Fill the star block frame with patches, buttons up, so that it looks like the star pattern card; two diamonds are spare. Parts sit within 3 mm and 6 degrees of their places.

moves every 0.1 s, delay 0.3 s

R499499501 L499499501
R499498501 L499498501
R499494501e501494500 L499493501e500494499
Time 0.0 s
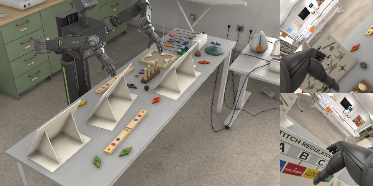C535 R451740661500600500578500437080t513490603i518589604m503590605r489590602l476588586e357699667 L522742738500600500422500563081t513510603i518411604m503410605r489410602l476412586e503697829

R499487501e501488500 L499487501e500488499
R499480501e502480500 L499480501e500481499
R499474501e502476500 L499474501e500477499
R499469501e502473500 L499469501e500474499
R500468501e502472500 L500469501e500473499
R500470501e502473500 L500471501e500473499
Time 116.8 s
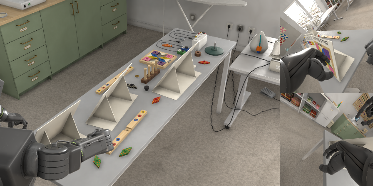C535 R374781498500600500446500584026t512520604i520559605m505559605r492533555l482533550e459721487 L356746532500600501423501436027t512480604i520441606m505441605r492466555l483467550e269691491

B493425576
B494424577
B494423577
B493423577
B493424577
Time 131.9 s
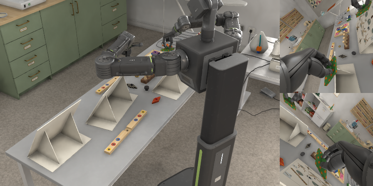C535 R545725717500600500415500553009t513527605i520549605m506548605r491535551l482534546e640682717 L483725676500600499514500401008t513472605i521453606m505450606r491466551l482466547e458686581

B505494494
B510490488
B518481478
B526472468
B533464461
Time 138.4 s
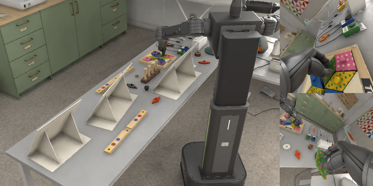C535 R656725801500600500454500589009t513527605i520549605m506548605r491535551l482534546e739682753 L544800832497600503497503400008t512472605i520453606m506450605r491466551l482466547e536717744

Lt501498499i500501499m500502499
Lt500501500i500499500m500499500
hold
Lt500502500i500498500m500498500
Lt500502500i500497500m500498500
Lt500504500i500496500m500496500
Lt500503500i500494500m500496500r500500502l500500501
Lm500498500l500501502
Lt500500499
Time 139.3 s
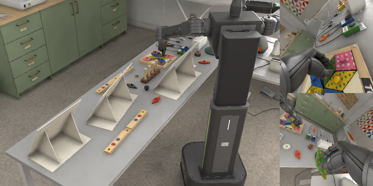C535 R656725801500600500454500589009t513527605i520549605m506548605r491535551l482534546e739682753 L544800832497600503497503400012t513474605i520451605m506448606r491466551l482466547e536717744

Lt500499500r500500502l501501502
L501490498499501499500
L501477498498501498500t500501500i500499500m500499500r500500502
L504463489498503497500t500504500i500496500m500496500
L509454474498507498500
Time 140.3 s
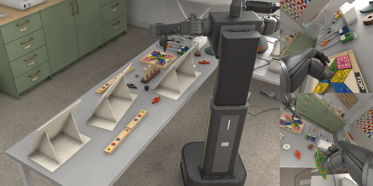C535 R656725801500600500454500589009t513527605i520549605m506548605r491535551l482534546e739682753 L547785823499600501489501401026t512480605i520441605m506441606r491466555l482468550e525709737

L523475435499512499500
L522476436499512499500
L521478439499511499500
L519481448499509500500
L515485458499507500500
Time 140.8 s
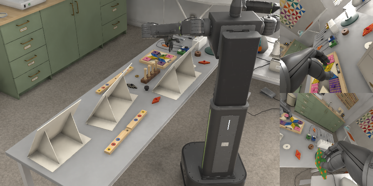C535 R656725801500600500454500589009t513527605i520549605m506548605r491535551l482534546e739682753 L556773798500600501473501404027t512481605i520441606m506441606r491466555l482468550e512701719

L510490472499505500500
L506495485
hold
hold
hold
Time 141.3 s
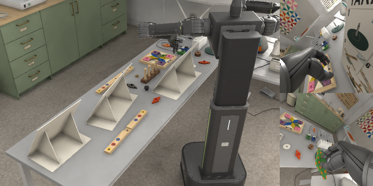C535 R656725801500600500454500589009t513527605i520549605m506548605r491535551l482534546e739682753 L562766780499600501463501407027t512481605i520441606m506441606r491466555l482468550e507694706

hold
B500500503
B501499511
B502498521
B503498531
B504497541
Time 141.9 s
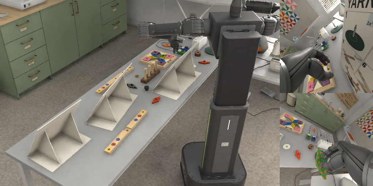C535 R656725801500600500453500588009t513527605i520549605m506548605r491535551l482534546e738682753 L562766779500600500462500407027t512481605i520441606m506441606r491466555l482468550e506694705

L500499499 B505496550
B505496558
B506496565
B506495571
B507495576
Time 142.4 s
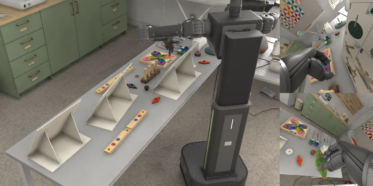C535 R642725804500600500443500582009t513527605i520549605m506548605r491535551l482534546e729682768 L551766771500600500474500403027t512481605i520441606m506441606r491466555l482468550e505694691

B507495579
B508494582
B508494583
B508494583
B508495581
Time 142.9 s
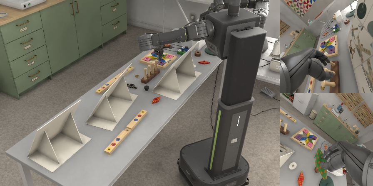C535 R607725805500600500421500562009t513527605i520549605m506548605r491535551l482534546e698682797 L530766747500600500503500400027t512481605i520441606m506441606r491466555l482468550e510694653

B507495578
B507495573
B506495568
B506496562
B505496554
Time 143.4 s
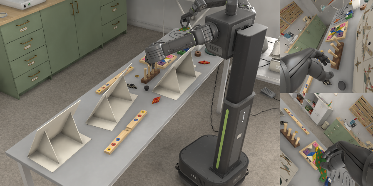C535 R573725795500600500407500536009t513527605i520549605m506548605r491535551l482534546e663682815 L516766717500600500533500405027t512481605i520441606m506441606r491466555l482468550e524694622

B504497545
B503497536
B502498527
B501499516
B501500506
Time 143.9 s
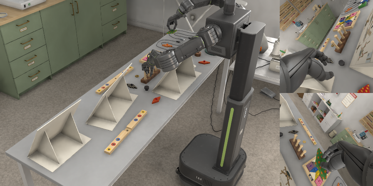C535 R553725784500600500402500518009t513527605i520549605m506548605r491535551l482534546e641682820 L512766697500600500550500413027t512481605i520441606m506441606r491466555l482468550e536694607

hold
hold
hold
hold
R501501500 L502501499
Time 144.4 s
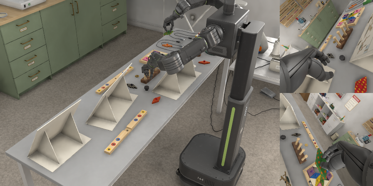C535 R548725780500600500401500513009t513527605i520549605m506548605r491535551l482534546e634682821 L512766691500600500554500416027t512481605i520441606m506441606r491466555l482468550e540694603

R498508505 L507508496500501500500
R493519512500501500500 L513518491500502500500
R488532520 L521531486500504500500
R484541525500502501500 L527540482500505500500
R482547529500502501500 L528545480500505500500
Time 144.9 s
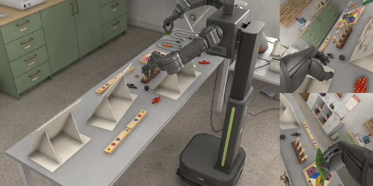C535 R547727781500600500401500513009t513527605i520549605m506548605r491535551l482534546e634682821 L513767690500600500554500416027t512481605i520441606m506441606r491466555l482468550e540694603

R481550530500502501500 L527544482500505500500
R481551531501502501500e489521495 L520539487500504500500
R480551531501502501500e487519494 L513532492
R480550531501502501500 L507520496
R480550531500503501500 L503510499500501500500
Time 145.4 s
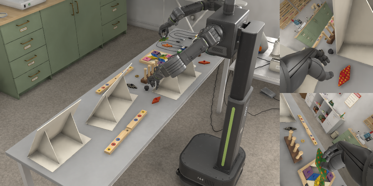C535 R540745792501600499401501515009t513527605i520549605m506548605r491535551l482534546e632690820 L522784683500600500548500412027t512481605i520441606m506441606r491466555l482468550e543697601

R481550531
R481550531501503501500
R481551531
R482551529501502501500
R484551525501502501500
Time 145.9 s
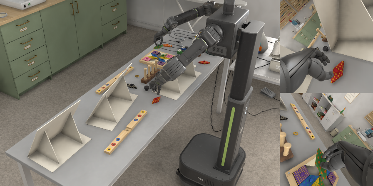C535 R531766805501600499402501518009t513527605i520549605m506548605r491535551l482534546e626699817 L525791682500600500546500411027t512481605i520441606m506441606r491466555l482468550e543701602

R487549520501502501500e472525475
R492542514501502501500
R496533507
R499520503
hold
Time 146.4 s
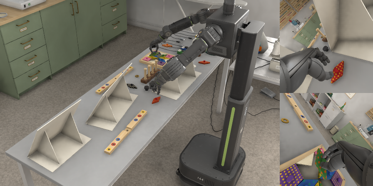C535 R524788816501600499402501521009t513527605i520549605m506548605r491535551l482534546e615710808 L524791682500600500546500411027t512481605i520441606m506441606r491466555l482468550e543701602

hold
hold
hold
R501500500500499500500
R500502500500497500500
R500504500500496500500
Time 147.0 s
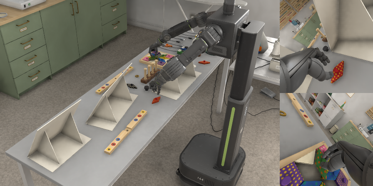C535 R523795817500600500402500522009t513527605i520549605m506548605r491535551l482534546e611715804 L525791682500600500546500411027t512481605i520441606m506441606r491466555l482468550e543701602

R501506500
R501506500
R501506500
R501506500
R502507500
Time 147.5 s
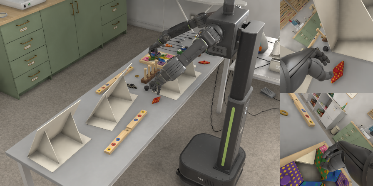C535 R523796817500600500402500518009t513527605i520549605m506548605r491535551l482534546e610716802 L524791682500600500546500411027t512481605i520441606m506441606r491466555l482468550e543701602

R502507500
hold
R501502499
hold
hold
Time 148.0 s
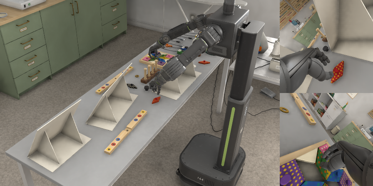C535 R523800817500600500402500518009t513527605i520549605m506548605r491535551l482534546e609718800 L524791682500600500546500411027t512481605i520441606m506441606r491466555l482468550e543701602

Rt499504499
Rt500502500i500499500m500499500
Rt500499500i500501500m500501500
Rt500499500
Rt500498500i500502500m500502500
Rt500498500i500503500m500503500
Rt500497500i500504500m500504500
Rt500499500m500504500r500500501l500500501
Ri500502500r500499502
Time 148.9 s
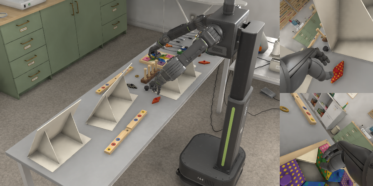C535 R523800817500600500402500518013t513525605i520551605m506551605r491535551l482534546e608719799 L524791682500600500546500411027t512481605i520441606m506441606r491466555l482468550e543701602

Rr500499503l500500501
Rl500500501
R502490500l500500501
R503478500500499500500r500500502l500500501
R515467499500494500500t500495500i500505500m500505500l500500501
R532463498500487500500l500500501e539472537
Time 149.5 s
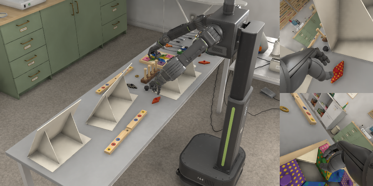C535 R523800817500600500402500518018t513524605i520554605m506554605r491534553l482534547e608719799 L524791682500600500546500411027t512481605i520441606m506441606r491466555l482468550e543701602

R550468496500481500500t500496500e552473539 L502499500
R562477495499478500500i500501500e559478534
R569487494499478500500l501500501e561485527
R571494493499478500500
R571498493499478500500
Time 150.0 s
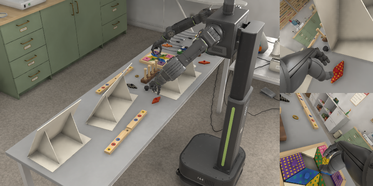C535 R533788817500600501400500503027t513520605i520559605m506559605r491534555l481534549e620710811 L524791682500600500546500411027t512481605i520441606m506441606r491466555l482468550e543701602

R571499493499477499500l500499500
R571499494499477499500
R571499494499477499500l500499501
R571500494499477500500
R571500494499477500500
